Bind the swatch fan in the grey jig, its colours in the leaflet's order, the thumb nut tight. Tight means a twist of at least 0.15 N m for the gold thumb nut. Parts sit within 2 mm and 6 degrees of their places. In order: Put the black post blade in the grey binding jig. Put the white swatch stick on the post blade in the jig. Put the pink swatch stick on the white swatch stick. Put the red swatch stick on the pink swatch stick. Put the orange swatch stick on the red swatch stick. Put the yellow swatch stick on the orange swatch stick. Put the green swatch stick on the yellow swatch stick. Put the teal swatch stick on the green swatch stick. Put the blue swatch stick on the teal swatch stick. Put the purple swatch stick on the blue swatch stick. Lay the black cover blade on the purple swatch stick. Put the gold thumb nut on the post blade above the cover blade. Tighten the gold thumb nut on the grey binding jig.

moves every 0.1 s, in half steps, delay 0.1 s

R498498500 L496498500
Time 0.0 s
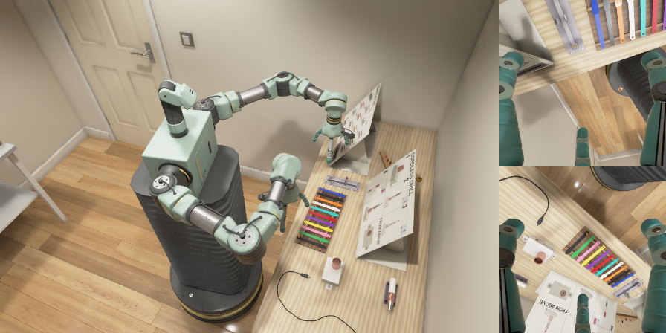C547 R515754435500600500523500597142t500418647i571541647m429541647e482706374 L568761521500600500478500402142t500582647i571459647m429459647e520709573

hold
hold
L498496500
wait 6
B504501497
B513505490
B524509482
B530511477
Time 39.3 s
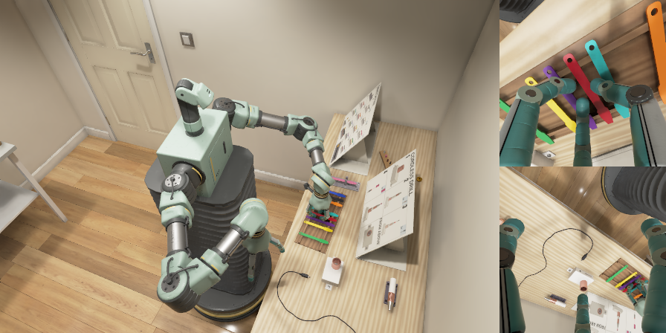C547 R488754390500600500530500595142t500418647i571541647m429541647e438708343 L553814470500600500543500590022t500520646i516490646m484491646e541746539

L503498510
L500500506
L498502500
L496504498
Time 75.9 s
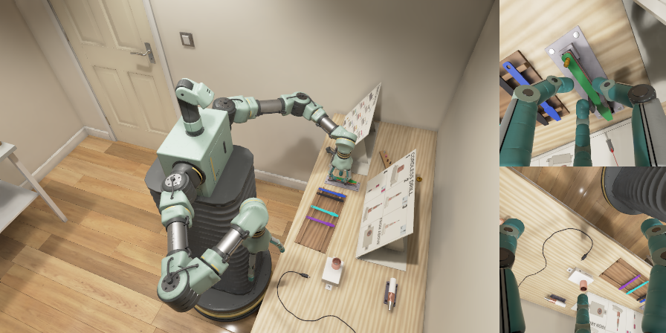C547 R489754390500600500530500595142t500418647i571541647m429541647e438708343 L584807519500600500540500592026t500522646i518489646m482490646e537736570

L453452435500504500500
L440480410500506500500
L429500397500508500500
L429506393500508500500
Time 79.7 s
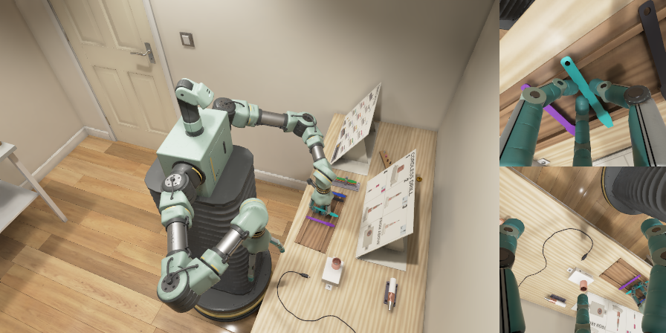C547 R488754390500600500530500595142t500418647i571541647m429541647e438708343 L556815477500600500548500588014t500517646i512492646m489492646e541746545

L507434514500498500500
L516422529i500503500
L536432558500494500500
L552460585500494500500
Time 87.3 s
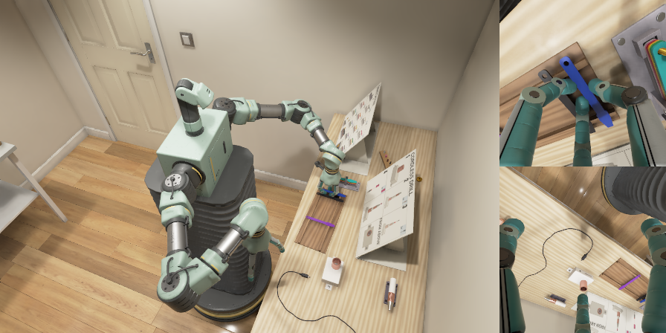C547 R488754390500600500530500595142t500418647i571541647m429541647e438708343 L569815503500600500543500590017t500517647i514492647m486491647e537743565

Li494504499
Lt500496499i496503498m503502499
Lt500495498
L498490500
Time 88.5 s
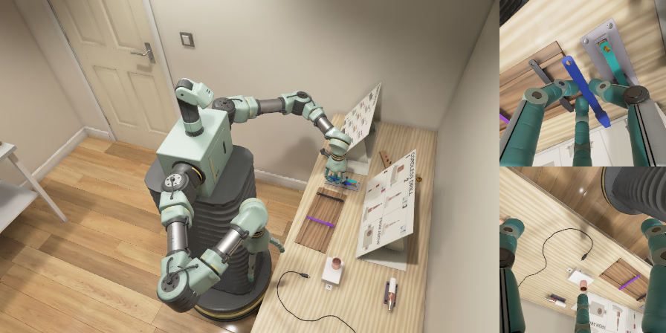C547 R488754390500600500530500595142t500418647i571541647m429541647e438708343 L577802511500600500540500592014t500517647i511493646m487491646e538734569

L537520544
L518522523
L505514510
hold
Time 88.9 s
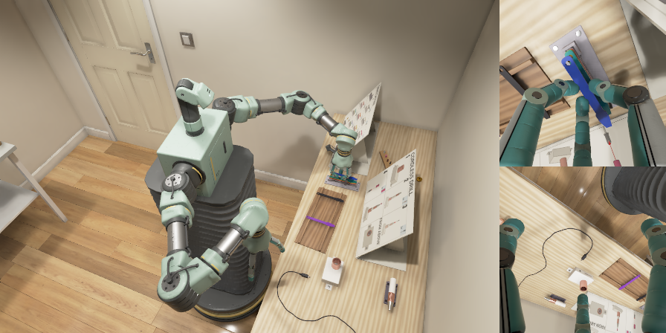C547 R489754390500600500530500595142t500418647i571541647m429541647e438708343 L584805519500600500538500592014t500517647i511493646m487492646e537734571

hold
hold
L498502502500496500500
L498508502500492500500
L498510500
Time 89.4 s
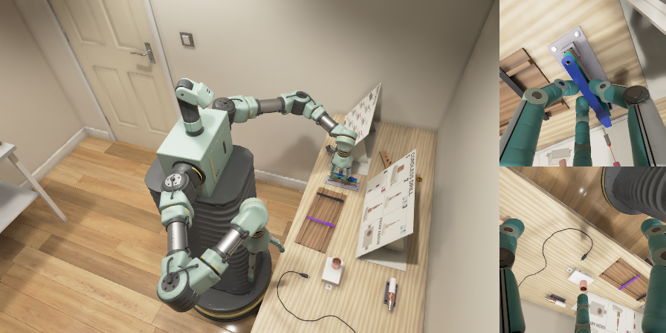C547 R488754390500600500530500595142t500418647i571541647m429541647e438708343 L584806519500600500538500593014t500517647i511493646m487492646e537735571

L498510500
hold
hold
hold
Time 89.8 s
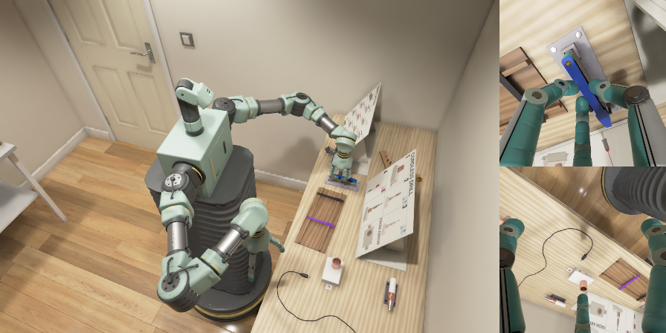C547 R489754390500600500530500595142t500418647i571541647m429541647e438708343 L584808519500600500535500594014t500517647i511493646m487492646e537736570

L498504502
L498510502
L498512500
L498508500
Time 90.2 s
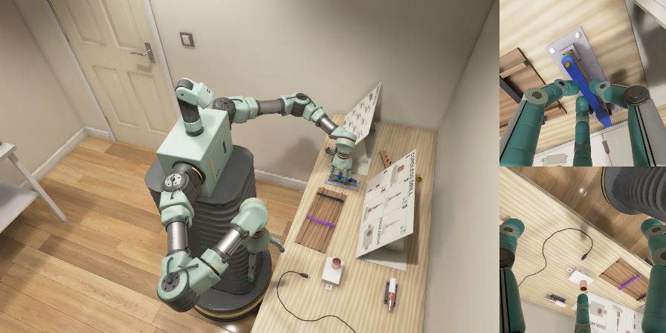C547 R488754390500600500530500595142t500418647i571541647m429541647e438708343 L584809519500600500535500594014t500517647i511493646m487492646e537737570

hold
L498500502
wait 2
Lt500498499i500501500m500501500
Lt500501500i500500501m501500500
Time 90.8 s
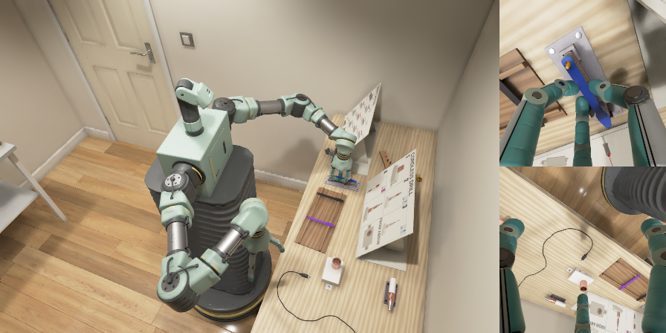C547 R488754390500600500530500595142t500418647i571541647m429541647e438708343 L584810519500600500535500594014t500517647i511493646m487492646e537738570

Lt500502500i501499500m499499500
Lt500503500i503499500m497499500
L498498500t500504500i504498499m496498500
Lm495498500
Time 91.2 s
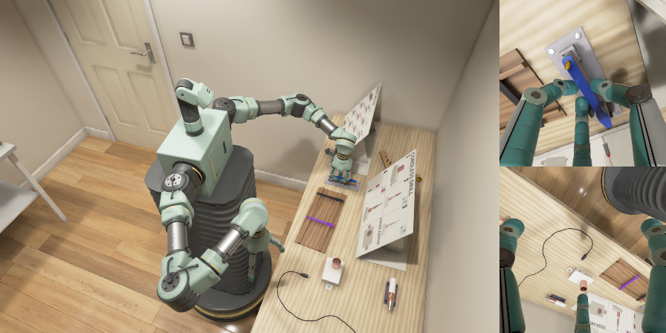C547 R489754390500600500530500595142t500418647i571541647m429541647e438708343 L584810519500600500535500594018t500520647i512492647m486491646e537738570

Lt500501500
hold
L498488502
L498470502
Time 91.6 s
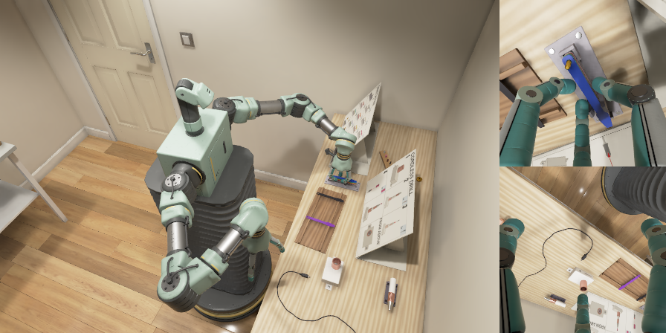C547 R489754390500600500530500595142t500418647i571541647m429541647e438708343 L584810519500600500535500594024t500522647i515490646m483489646e537738570

L491452491
L476440468
L460448437i503499501
L444470410500502500500m500500501
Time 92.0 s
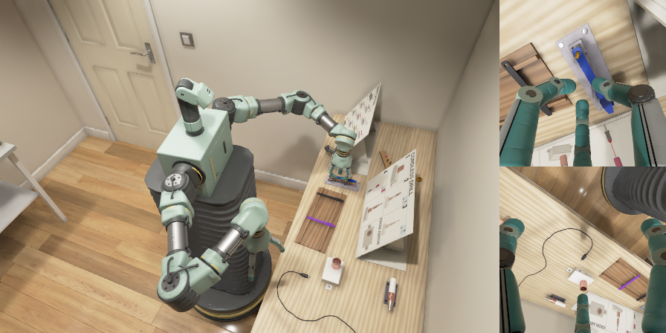C547 R489754390500600500530500595142t500418647i571541647m429541647e438708343 L581801514500600500535500594025t500522647i516490646m482489646e538733570

L435492394500504500500
L428502389500506500500i502499500m499500501
L428504389498506500500
L428504389498506500500
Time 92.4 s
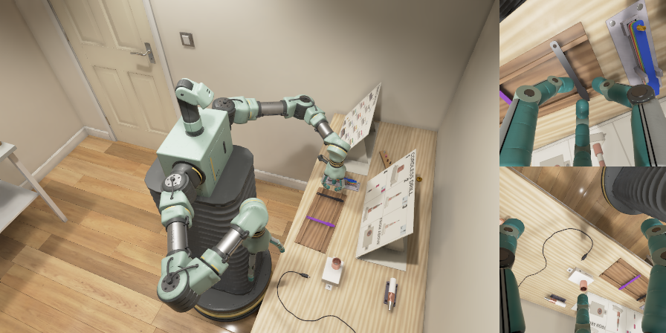C547 R489754390500600500530500595142t500418647i571541647m429541647e438708343 L570801497500600501537499593027t500522647i518489647m482489647e540734562

L428504391500506500500
L428504391500506500500
L431510392500506500500
L435522398498506500500
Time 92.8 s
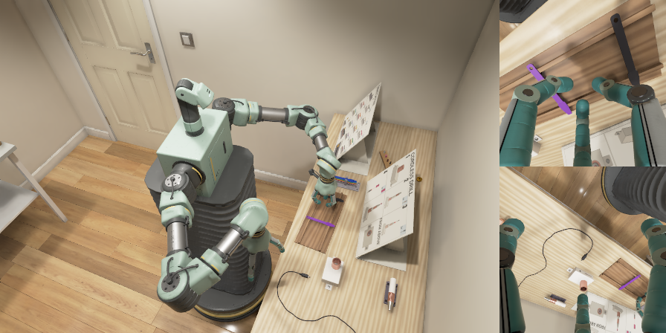C547 R488754390500600500530500595142t500418647i571541647m429541647e438708343 L558802477500600500541499591027t500522647i519489647m481489647e543737548

L448534419
L467542452
L485536481
L494522496
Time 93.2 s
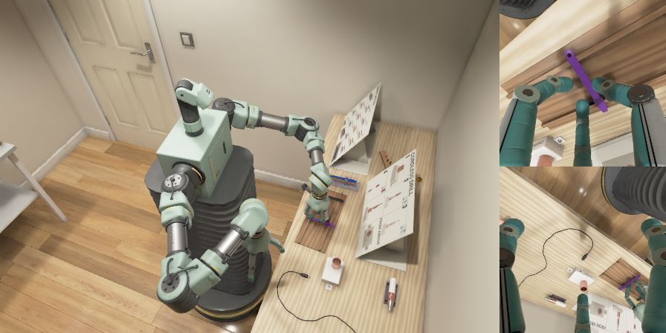C547 R488754390500600500530500595142t500418647i571541647m429541647e438708343 L550808463500600500543500590027t500522647i519489647m481489647e542743534

L498506502500500500500
hold
hold
hold
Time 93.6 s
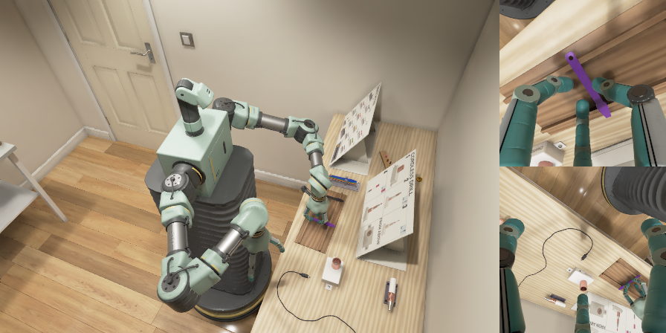C547 R488754390500600500530500595142t500418647i571541647m429541647e438708343 L549810463500600500543500590027t500522647i519489647m481489647e541745533

L500506500
L500516502
L500522502
L500518502
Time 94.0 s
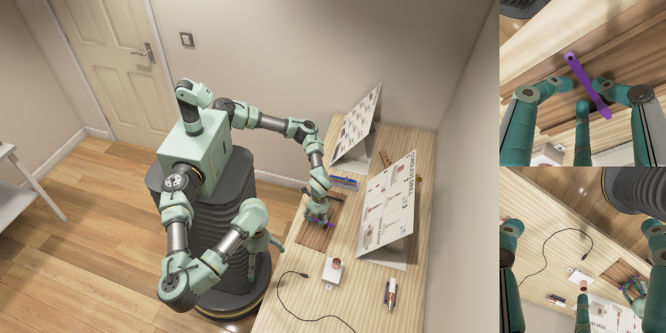C547 R488754390500600500530500595142t500418647i571541647m429541647e438708343 L550813463500600500543500590027t500522647i519489647m481489647e541746532

L498512502
L498508502
L498506502
hold
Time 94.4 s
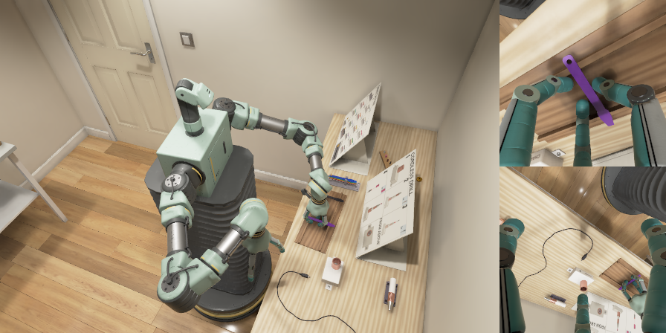C547 R488754390500600500530500595142t500418647i571541647m429541647e438708343 L550815463500600500543500590027t500522647i519489647m481489647e540747532

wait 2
Lt500495500i497502500m504503500
Lt500494500i496503500m505503500
Lt500494500
Lt500494500i496503500m505503500
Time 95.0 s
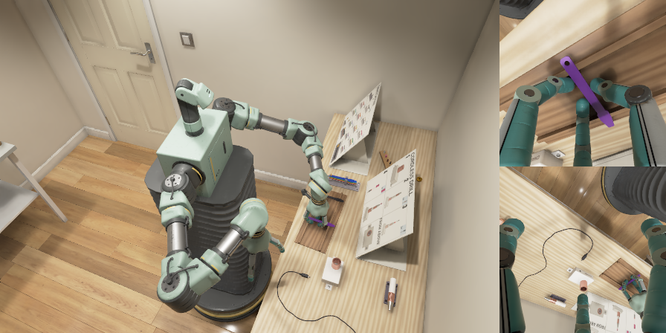C547 R488754390500600500530500595142t500418647i571541647m429541647e438708343 L550815463500600500543500590020t500517647i516491647m484491647e540748532

Lt500499500i495503500m501501500
Lt500500499
Li494504499
Li494504499
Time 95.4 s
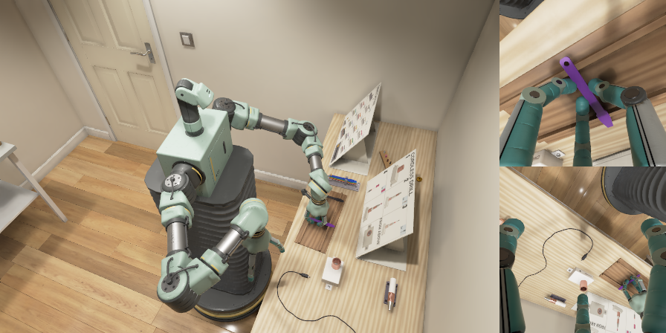C547 R488754390500600500530500595142t500418647i571541647m429541647e438708343 L550815463500600500543500590017t500517648i513492648m486491648e540748532

Lt500494498i496503498m505503498
Li498502498m505504497
L500494502m505503498
L498478502i498503498m503503498
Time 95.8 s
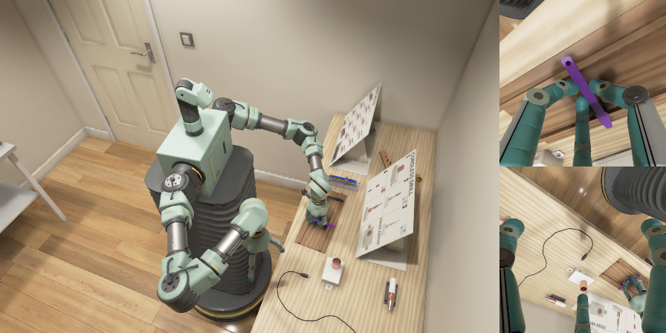C547 R488754390500600500530500595142t500418647i571541647m429541647e438708343 L550815463500600500543500590014t500517647i511492647m487492647e540748532

L500458504m502503499
L507434518
L519420537
L539434568
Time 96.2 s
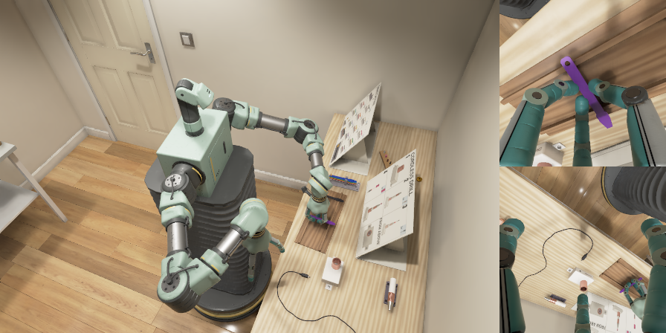C547 R488754390500600500530500595142t500418647i571541647m429541647e438708343 L550809463500600500543500590014t500517647i511492647m488492647e542744533

L552460593500498502500i499504499m501503499
L564486610500496502500
L566494614
L568498616500496500500
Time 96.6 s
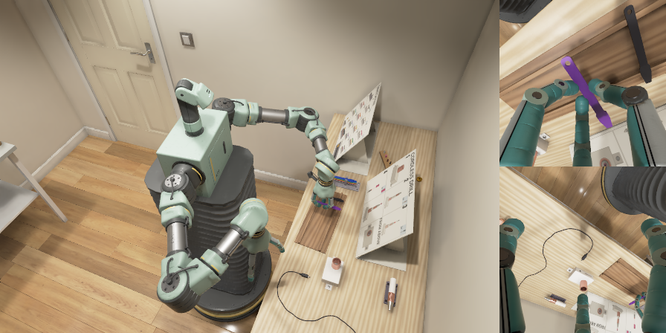C547 R488754390500600500530500595142t500418647i571541647m429541647e438708343 L559801478500600500542500591014t500517647i511493647m488492647e543737546

L568496614
L568498614500496498500
L566498614500496498500
L564500612
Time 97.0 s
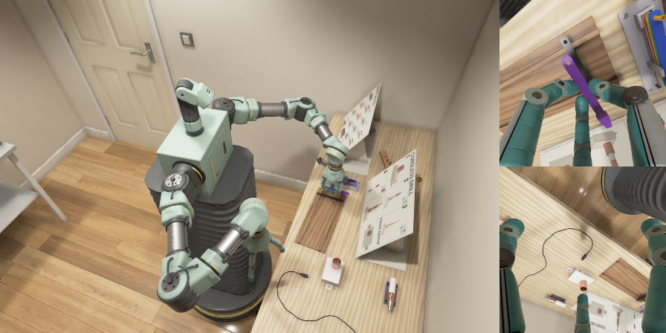C547 R488754390500600500530500595142t500418647i571541647m429541647e438708343 L571801498499600500540500592014t500517647i511493647m488492647e541735561

L559504604
L545516579500498500500
L527526550
L512522523
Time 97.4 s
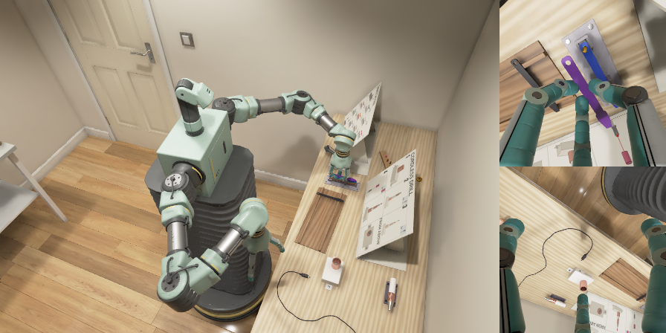C547 R488754390500600500530500595142t500418647i571541647m429541647e438708343 L582802516500600500538500592014t500517647i511493647m488492647e538733570

hold
hold
hold
L498502502500496500500
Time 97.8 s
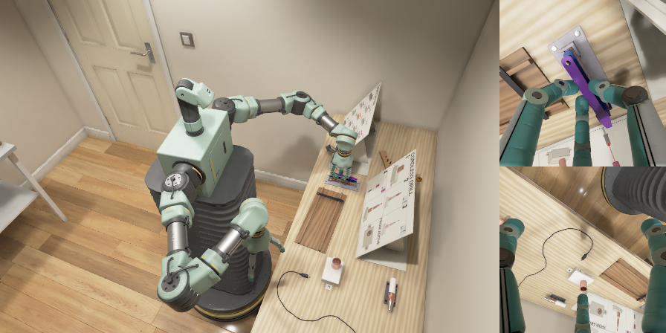C547 R489754390500600500530500595142t500418647i571541647m429541647e438708343 L584805519500600500538500593014t500517647i511493647m488492647e537735571

L498508502500494500500
L498510502
L498510500
hold
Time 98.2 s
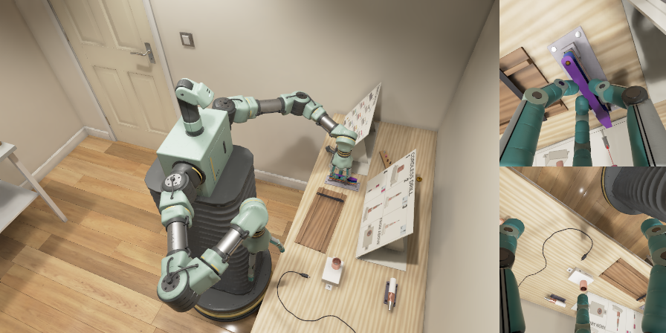C547 R489754390500600500530500595142t500418647i571541647m429541647e438708343 L584807519500600500536500593014t500517647i511493647m488492647e537736571

hold
hold
L498502502
L498506502
L498508500
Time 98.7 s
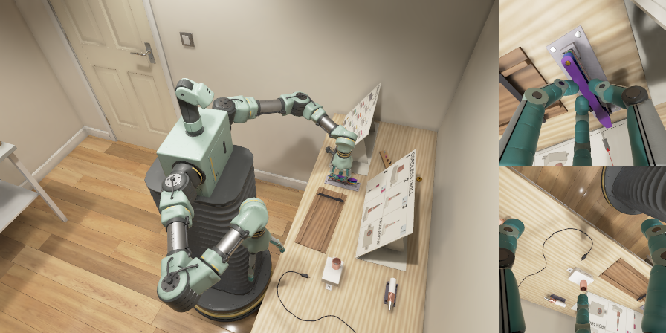C547 R488754390500600500530500595142t500418647i571541647m429541647e438708343 L584808519500600500535500593014t500517647i511493647m488492647e537737571

L498506500
hold
hold
hold
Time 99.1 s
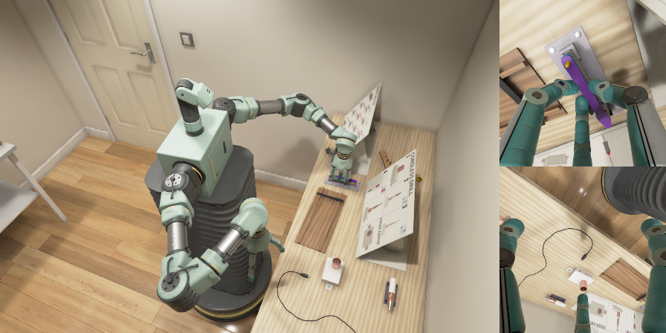C547 R488754390500600500530500595142t500418647i571541647m429541647e438708343 L584809519500600500536500593014t500517647i511493647m488492647e537737570

Lt500497499i499502499m500502499
L498500500t500499500i499500500m501500500
Lt500502500i501499500m499499500
Lt500503500i503499500m497499500
Lt500504500i504498500m496498500
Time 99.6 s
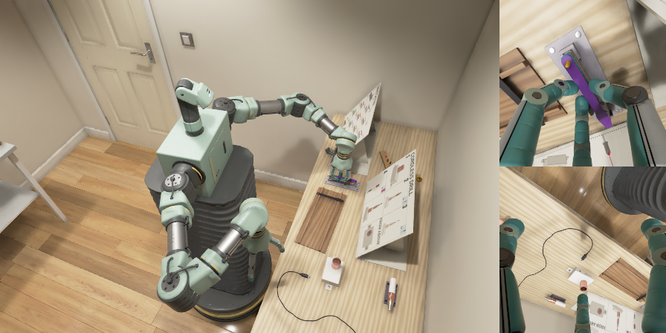C547 R488754390500600500530500595142t500418647i571541647m429541647e438708343 L584810519500600500535500593015t500518648i511492647m488491647e537737570

Lt500505499i507497500m494498500
Lt500502499
hold
hold
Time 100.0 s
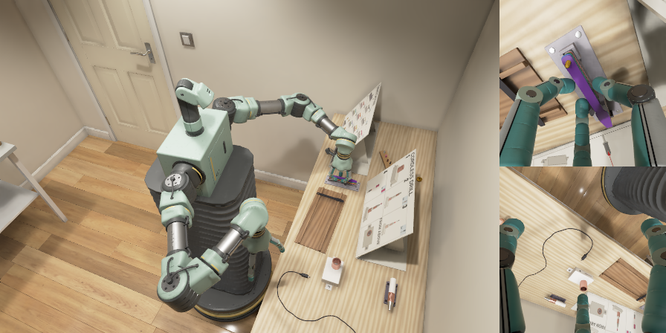C547 R489754390500600500530500595142t500418647i571541647m429541647e438708343 L584810519500600500536500593026t500523647i517490647m483489646e537737570

Lm498500500
L498488502
L498470502
L487454491
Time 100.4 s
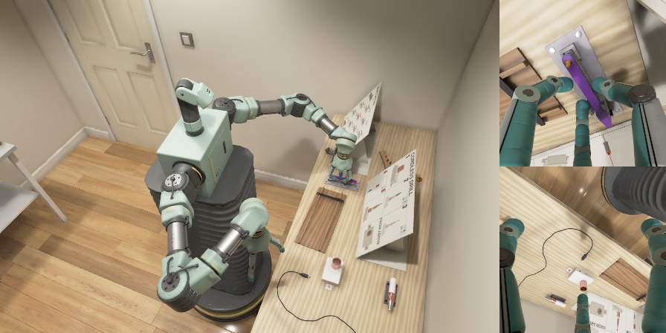C547 R489754390500600500530500595142t500418647i571541647m429541647e438708343 L584809519500600500536500593028t500522647i519489647m481488646e537737570

L472446468500502500500
L450456441500506500500
L432480418500510500500
L426506409500510500500m501500500
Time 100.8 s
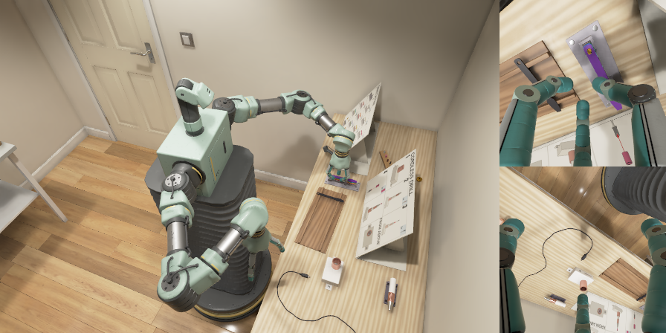C547 R488754390500600500530500595142t500418647i571541647m429541647e438708343 L578801512500600500537500593028t500522647i519489647m481489646e538733570

L426526409500510500500
L441538428500508500500
L461546457
L481540481
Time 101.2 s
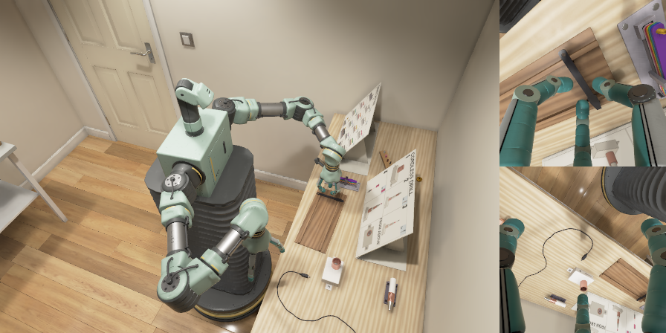C547 R488754390500600500530500595142t500418647i571541647m429541647e438708343 L567806497500600500543500590028t500522647i519489647m481489646e540737563

hold
hold
hold
hold
L500508502
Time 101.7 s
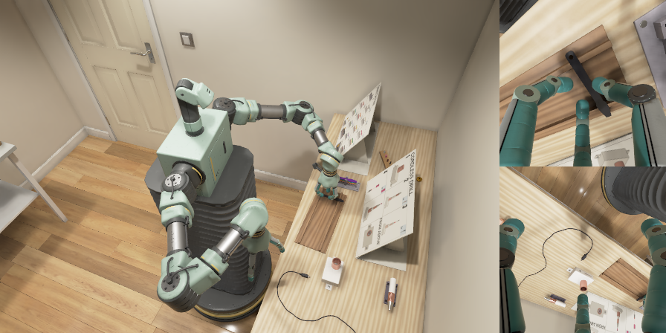C547 R488754390500600500530500595142t500418647i571541647m429541647e438708343 L565810496500600500543500590028t500522647i519489647m482489646e539741560

L500518502
L500522502500502500500
L498518502
L498512502
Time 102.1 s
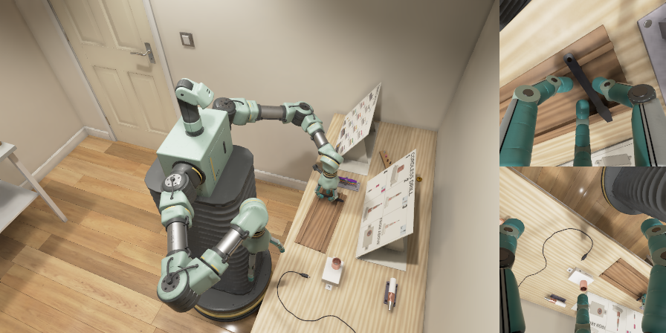C547 R489754390500600500530500595142t500418647i571541647m429541647e438708343 L566813496500600500543500590028t500522647i519489647m482489646e539742560

L498510502
hold
hold
hold
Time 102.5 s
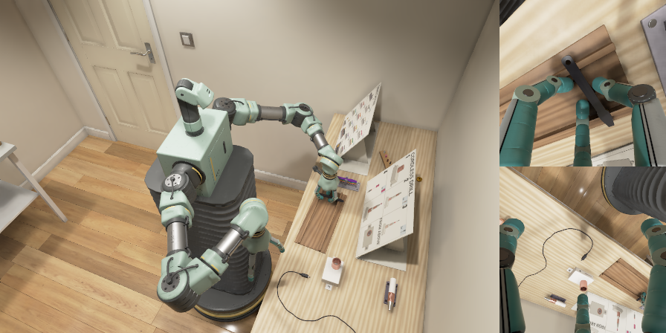C547 R488754390500600500530500595142t500418647i571541647m429541647e438708343 L566815496500600500544500590027t500522647i518489647m482489646e539744560

Lt500496500i496503500m503502500
Lt500495500m504502500
Lt500495500i496503500m504503500
Lt500495500i495503500m504503500
Lt500499500i495503500m504503500
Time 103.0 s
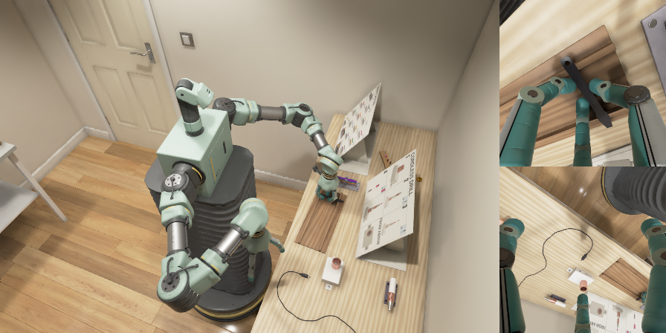C547 R488754390500600500530500595142t500418647i571541647m429541647e438708343 L566815496500600500544500590019t500518647i515491647m485491647e539744560

Li499501500m504503500
Lt500500499m505503499
Li501500499m505503499
Lm503502499
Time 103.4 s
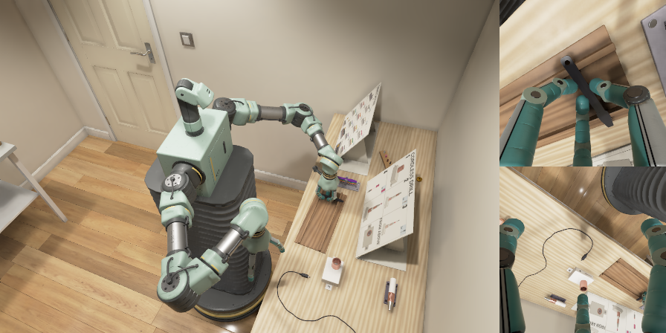C547 R488754390500600500530500595142t500418647i571541647m429541647e438708343 L566815496500600500544500590016t500518647i513492647m489493647e539744560

Lt500495498i494504497m503502498
L498494502m502502498
L498480502i496503499
L500460504i499502500m500503499
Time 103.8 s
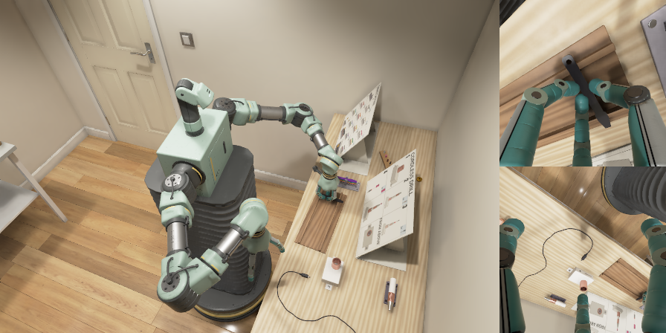C547 R489754390500600500530500595142t500418647i571541647m429541647e438708343 L566815496500600500544500590011t500517647i510493646m491493646e539744560

L509434513500498500500
L522420531500496500500
L542434559500494500500
L562462584500494500500
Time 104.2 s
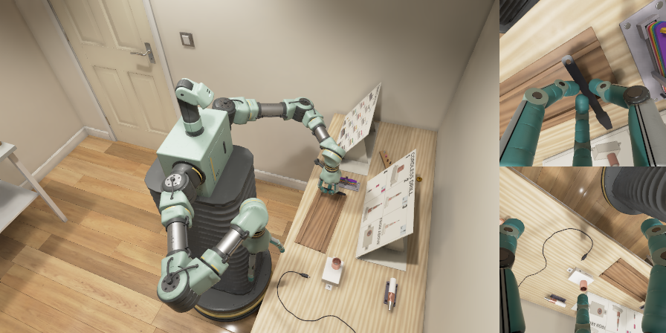C547 R488754390500600500530500595142t500418647i571541647m429541647e438708343 L568804499500600500542500591012t500517647i510493646m490494646e540738562

L573488595500492500500
L573500593
L553514573500496500500
L533524548i500503499m500503500
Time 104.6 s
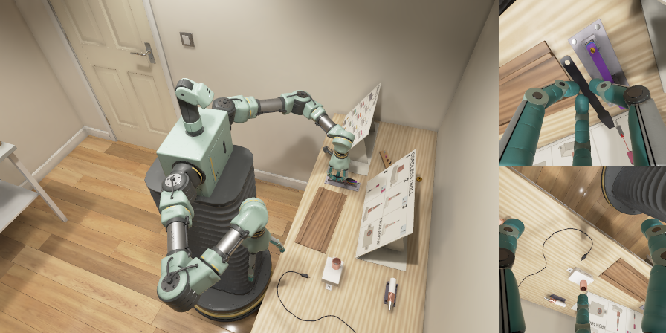C547 R489754390500600500530500595142t500418647i571541647m429541647e438708343 L581802515500600500539500592012t500518647i510493646m490493646e538734570

L513522521
L505510508
hold
hold
